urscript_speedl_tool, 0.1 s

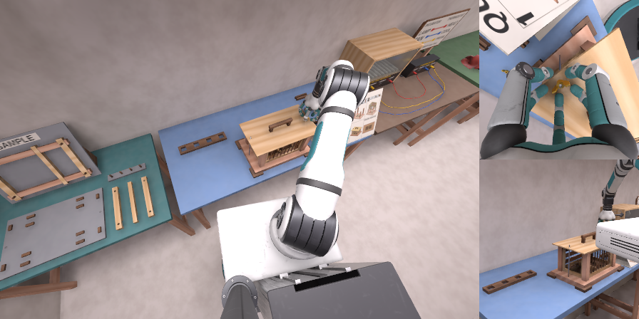R 386 781 732, 0 100 0, -94 0 -33, 42, tips 0 -29 147, 28 -8 147, 17 23 147, -17 24 147, -28 -9 147. Base. Camera 1004, 0 87 50, 100 0 0

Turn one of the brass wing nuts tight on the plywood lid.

speedl(in_tool([0.005, -0.001, 0.003, 0.00, 0.00, 0.00]), a=5)
rq_move(186)
set_thumb([0.000, 0.000, 0.000])
set_index([0.000, 0.000, 0.000])
set_middle([0.000, 0.000, 0.000])
set_ring([0.000, 0.000, 0.000])
set_little([0.000, 0.000, 0.000])
set_base([0.000, 0.000, 0.00])
